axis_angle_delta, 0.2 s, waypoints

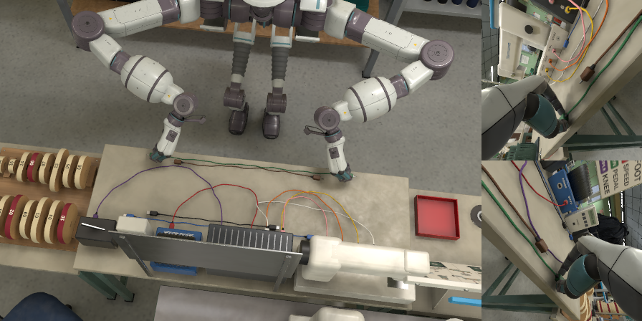R 680 -343 20, 7 -58 -81, 99 -2 11, 2, tips 19 41 153, 24 74 155, 8 54 92. L 664 403 20, 5 58 -81, -99 -6 -10, 2, tips 20 -42 153, 24 -73 155, 9 -54 90. Base. Camera 1466 73 1757, -42 -4 -91, -13 99 1

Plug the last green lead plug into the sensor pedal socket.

right position: 0.0 0.0 0.0; rotation: 0.36 -0.81 0.46 0.1; gripper: 0.0; thumb: 0.3 1.0 -0.2; index: 0.1 -0.7 -0.2; middle: 0.0 -0.1 -0.4
left position: 0.1 0.0 0.1; rotation: -0.24 -0.94 -0.25 0.1; gripper: 0.0; thumb: 0.3 -0.9 -0.2; index: 0.1 0.8 -0.2; middle: 0.0 0.0 -0.4
base: 0.0 0.0 0.0
